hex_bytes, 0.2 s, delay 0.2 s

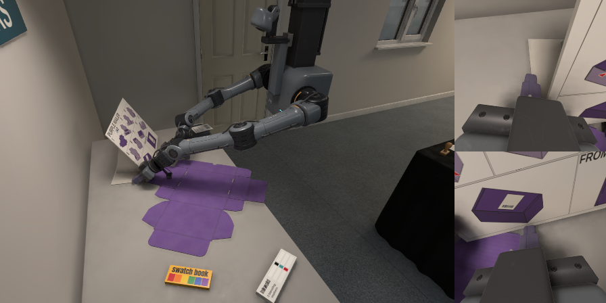R -345 741 1027, -70 72 -5, -10 -3 99, 0. L -415 741 874, -76 65 1, 3 2 100, 0. Base. Camera 760, 1 55 84, 100 -2 0

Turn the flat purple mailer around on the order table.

8097EF809800800800FFF800800800800800800F25800800800
